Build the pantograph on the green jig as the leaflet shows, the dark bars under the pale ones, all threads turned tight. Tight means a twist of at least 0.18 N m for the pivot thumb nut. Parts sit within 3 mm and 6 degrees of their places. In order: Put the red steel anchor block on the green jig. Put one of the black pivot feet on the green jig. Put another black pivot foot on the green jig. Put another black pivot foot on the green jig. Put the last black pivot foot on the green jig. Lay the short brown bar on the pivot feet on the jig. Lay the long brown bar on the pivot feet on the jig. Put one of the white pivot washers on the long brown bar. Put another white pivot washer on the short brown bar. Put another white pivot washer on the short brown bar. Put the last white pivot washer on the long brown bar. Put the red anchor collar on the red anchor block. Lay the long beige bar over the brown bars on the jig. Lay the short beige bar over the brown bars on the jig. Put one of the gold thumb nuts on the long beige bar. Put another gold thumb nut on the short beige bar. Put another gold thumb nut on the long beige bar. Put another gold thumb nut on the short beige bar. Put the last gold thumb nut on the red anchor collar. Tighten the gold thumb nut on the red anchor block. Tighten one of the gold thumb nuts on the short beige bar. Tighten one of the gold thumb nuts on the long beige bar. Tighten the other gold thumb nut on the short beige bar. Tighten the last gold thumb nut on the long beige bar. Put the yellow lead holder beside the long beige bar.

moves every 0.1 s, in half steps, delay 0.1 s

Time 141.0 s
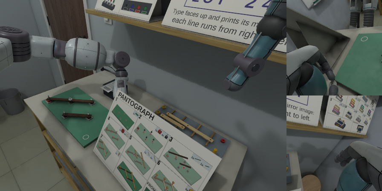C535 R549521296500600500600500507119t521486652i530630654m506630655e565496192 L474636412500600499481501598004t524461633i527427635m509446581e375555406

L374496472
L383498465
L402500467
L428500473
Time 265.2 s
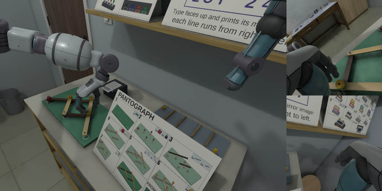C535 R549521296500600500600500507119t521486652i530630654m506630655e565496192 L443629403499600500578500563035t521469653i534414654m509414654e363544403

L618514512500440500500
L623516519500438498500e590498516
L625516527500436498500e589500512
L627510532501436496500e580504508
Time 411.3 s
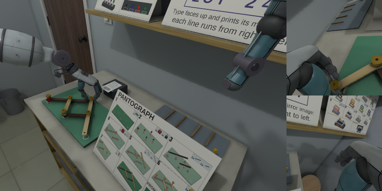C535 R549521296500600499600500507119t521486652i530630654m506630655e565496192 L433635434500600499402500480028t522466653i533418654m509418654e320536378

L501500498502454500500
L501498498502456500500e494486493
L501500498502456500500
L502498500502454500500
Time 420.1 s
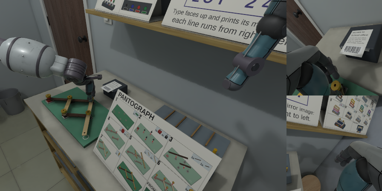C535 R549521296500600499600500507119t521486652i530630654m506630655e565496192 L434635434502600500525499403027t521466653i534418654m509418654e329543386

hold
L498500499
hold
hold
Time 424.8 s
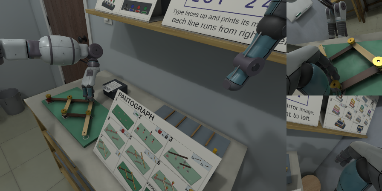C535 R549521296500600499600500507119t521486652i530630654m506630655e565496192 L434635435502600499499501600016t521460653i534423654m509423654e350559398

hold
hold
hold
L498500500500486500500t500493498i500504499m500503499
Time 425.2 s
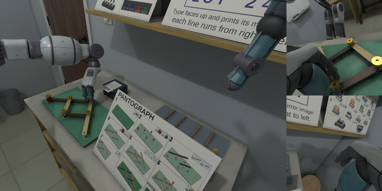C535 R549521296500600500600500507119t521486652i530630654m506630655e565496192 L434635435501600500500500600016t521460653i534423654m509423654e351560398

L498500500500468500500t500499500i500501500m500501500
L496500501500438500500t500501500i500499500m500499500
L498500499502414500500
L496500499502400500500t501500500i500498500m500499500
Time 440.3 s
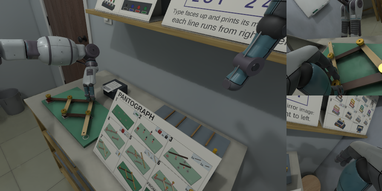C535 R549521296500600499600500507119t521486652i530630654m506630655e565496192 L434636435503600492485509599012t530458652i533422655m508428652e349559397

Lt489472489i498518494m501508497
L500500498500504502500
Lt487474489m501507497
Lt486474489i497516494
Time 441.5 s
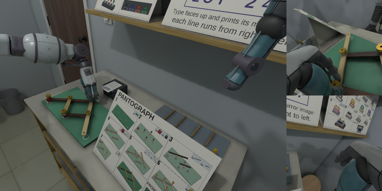C535 R549521296500600500600500507119t521486652i530630654m506630655e565496192 L434636435505600494431508572018t531461653i534420655m508424653e339551392

L495498497501402496500t492506500i499498500m501493501
L495500495501402498500t493503500m501496501
L497498497501422496500t496501500
L499496496501458496500t498500500
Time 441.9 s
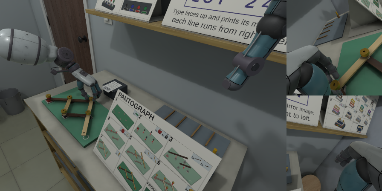C535 R549521296500600500600500507119t521486652i530630654m506630655e565496192 L433636434507600498401508512029t523467653i533417655m509417654e325536382

hold
Lt499500500
hold
hold
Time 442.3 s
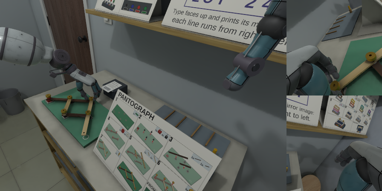C535 R549521296500600499600500507119t521486652i530630654m506630655e565496192 L433636434509600499400509502029t522467653i533417655m509417654e322531379

Lt500498500i500503500m500501500
Lt500495500i500506500m500505500
Lt500492500i500506500m500508500
Lt500496500i500506499m500504500
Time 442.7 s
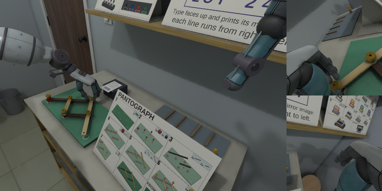C535 R549521296500600500600500507119t521486652i530630654m506630655e565496192 L433635434509600500400509502022t522464653i533422655m509420654e322531379

Lt500501500i500503500m500499500
Lt501489497i499506498m499504498
Lt502478492i498511496m499510495
Lt502478493m499510496
L500500502500506500500t502479493i498511496
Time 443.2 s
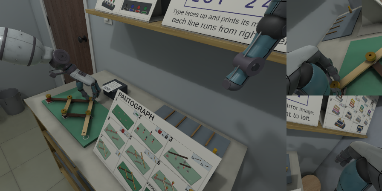C535 R549521296500600500600500507119t521486652i530630654m506630655e565496192 L433636434509600500400509502015t522460652i533425654m509423653e322531379

L500500502500536500500m500509497
L501502504500568500500t502478493i498512496m500510497
L501502506500586500500t502475491i498514495m500511495
L503502505498592500500t500472489i498516494m500512495
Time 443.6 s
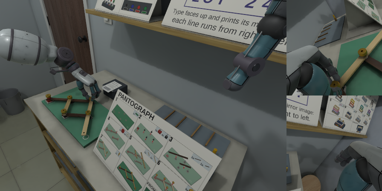C535 R549521296500600500600500507119t521486652i530630654m506630655e565496192 L433636434509600498406509532014t526459653i533424654m508425653e325537382

L503502503499592502500t496472489i497517494
L504502501499592502500
L504502499500594502500t491473489m500509496
L504502499500588502500
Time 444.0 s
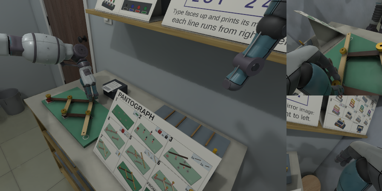C535 R549521296500600499600500507119t521486652i530630654m506630655e565496192 L434636435507600493444510582012t532458652i534423655m508428652e338551392

L501502498499558504500t487474489i498519493m501506497
hold
L497500497t485476490m501503499
hold
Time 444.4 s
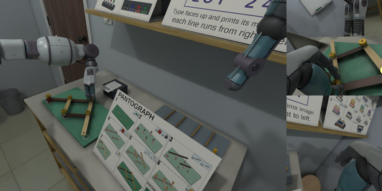C535 R549521296500600499600500507119t521486652i530630654m506630655e565496192 L435636435504600491473509596010t532457652i535423655m507430651e349559397

Lt495484494i497514495m501502499
Lt496494499i499505499m500501500
Lt501500500i500499500m500499500
hold
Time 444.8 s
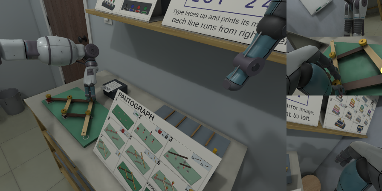C535 R549521296500600499600500507119t521486652i530630654m506630655e565496192 L435636435503600492473509596012t532459652i536422655m507430652e349559397

L497502497500502500500t499500500i500499500m500498500
L498502499i500499500
Lt499502499i500497500m500496500
Lt496507500i499493500m501490501
Lt491510500i499495499m502487502
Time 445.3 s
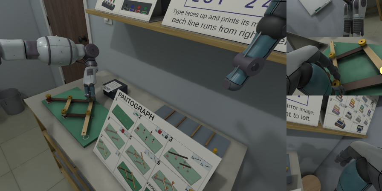C535 R549521296500600500600500507119t521486652i530630654m506630655e565496192 L434636435503600492474509596018t532461652i536419655m507426652e349559397

Lt491506501i499498500m502489503
L500496500i499500500m501496502
L500482500m500501501
L498464499t498500500m500502500
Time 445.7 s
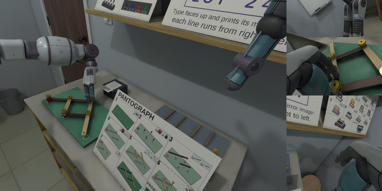C535 R549521296500600500600500507119t521486652i530630654m506630655e565496192 L434635435503600491474509596033t523468653i534415655m509414655e349559397

L494458493500492500500
L486462485502480501500
L476474475502464501500
L465484465502450501500
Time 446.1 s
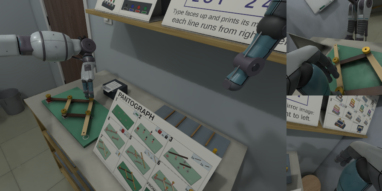C535 R549521296500600499600500507119t521486652i530630654m506630655e565496192 L432628433503600493465508594032t521468653i534416655m509416655e344555395

L457494457502440500500e409420443
L454498451504436499500e409414433
L451502448502434500500e410410422
L449504446502434501500e420412420
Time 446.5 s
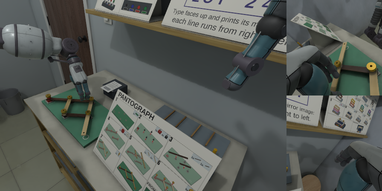C535 R549521296500600500600500507119t521486652i530630654m506630655e565496192 L424626424503600497430505571032t521468653i534416655m509416655e327540385

L448506442502434501500
L448506442502436501500
L447510440500438502500
L452508443500444502500
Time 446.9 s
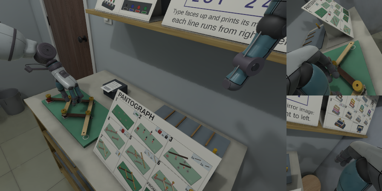C535 R549521296500600500600500507119t521486652i530630654m506630655e565496192 L414628413501600499406502533032t521468653i534416655m509416655e313522368

L463506455500456500500
L476504469502470500500
L488504484500484500500
hold
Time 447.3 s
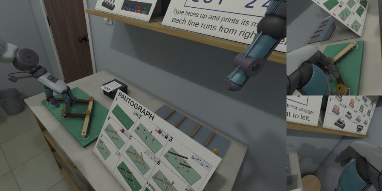C535 R549521296500600500600500507119t521486652i530630654m506630655e565496192 L407629404501600500400501505032t521468653i534416655m509416655e307510356

hold
hold
L498516499500498500500t500499500i500502500m500502500
L498528499500496500500m500501500
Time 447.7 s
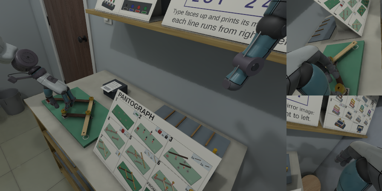C535 R549521296500600499600500507119t521486652i530630654m506630655e565496192 L407629404501600500400501504032t521468653i534416655m509416655e307509355

L498532499t500494499i499504499m500503499
L500522500t500501500i500501500m500501500
L500512500t500500501
L500504500
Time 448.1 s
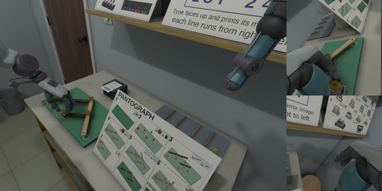C535 R549521296500600500600500507119t521486652i530630654m506630655e565496192 L406635404501600500400501502027t521466653i534418655m509418654e307511357

L500500500
hold
Lt500497500i500503500m500502500
Lt500493500i500506500m500505500
Li500506500m500505500
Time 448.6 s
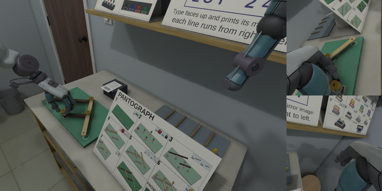C535 R549521296500600500600500507119t521486652i530630654m506630655e565496192 L406635404501600500400501502027t521466654i534419655m509418655e308511357

Lt500497499i500502499m500501499
L500500500500506500500t500495498i499503499m500502499
L500500500500540500500t501491497i499504498m500503498e502530516
L500500502500576500500t501488496i499506498m500506498
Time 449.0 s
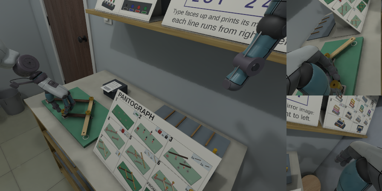C535 R549521296500600500600500507119t521486652i530630654m506630655e565496192 L406635404501600500400501503019t521461653i534423655m509421654e308512358

L502500501500598500500t501487497i499507498
L503500503500602500500m499506498
L502500501499604502500
L502500501499604502500t500488496
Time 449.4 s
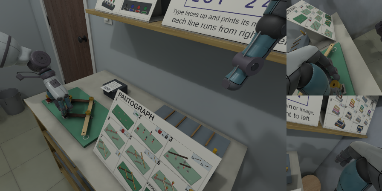C535 R549521296500600500600500507119t521486652i530630654m506630655e565496192 L406635404502600501420501560016t522460653i534423654m509422654e310524366

L502500500499604504500
L502500500499602504500
L502500500501602504500
L504500499500602502500
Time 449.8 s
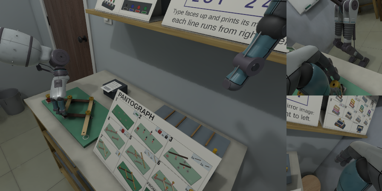C535 R549521296500600499600500507119t521486652i530630654m506630655e565496192 L406635404502600500481500598016t522459653i534423654m508423654e321534378

L503500497501604504500
L501500498501604504500
L501500498501604504500
L501500498501596504500
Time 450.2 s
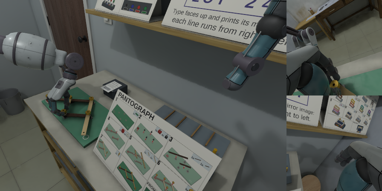C535 R549521296500600499600500507119t521486652i530630654m506630655e565496192 L407635404502600500551499586016t522460653i534423654m508423654e329542386

L501500498501562504500
hold
L500500498500504502500
hold
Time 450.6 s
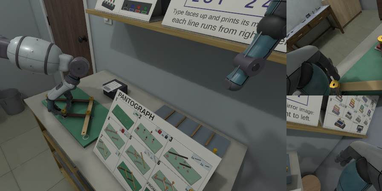C535 R549521296500600499600500507119t521486652i530630654m506630655e565496192 L407635404501600500584499554016t522460653i534423654m508423654e332545388

L500500500500498500500t500491498i499505499m500504499
L500500500500486500500t500497499i500502499m500501499
L498500500500470500500t500501500i500499500m500499500
L498500500500436500500
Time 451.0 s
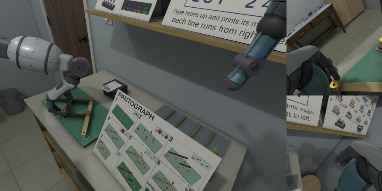C535 R549521296500600500600500507119t521486652i530630654m506630655e565496192 L407635404501600500580499560017t522461653i534423654m508422654e332545388

L498500500500406500500i500499500m500499500e476484483
L498500500500390500500t501500500i500499500m500499500
L496500501500386498500t501502500i500497500m500497500
L496500499500386498500t501503500i500496500
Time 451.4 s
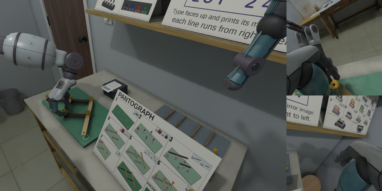C535 R549521296500600500600500507119t521486652i530630654m506630655e565496192 L407636404499600501527499596020t522462653i534421655m508421654e328541385

L498498500499386496500i500498500m500499500
L498498500499386496500t500501500i500499500e443444439
L498498500499386496500t499501500m501500500
L498498499501386496500t499501500
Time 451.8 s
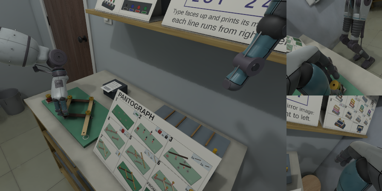C535 R549521296500600500600500507119t521486652i530630654m506630655e565496192 L407636404499600500449500586025t522465653i534418655m508419654e318531376

L498496499501386496500m500499500
L497498497501386498500t500501500
L498498499503394497500
L500498498503432495500
